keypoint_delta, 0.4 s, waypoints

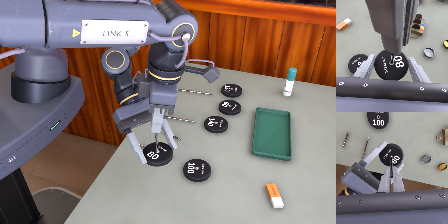R -34 446 535, -17 99 0, 2 0 -100, 5. L -34 524 535, 41 64 -64, -84 0 -54, 69. Camera 628, -1 61 79, 100 2 0

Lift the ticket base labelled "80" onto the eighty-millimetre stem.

R492501485530500519498500543 L500499500508499505491499494
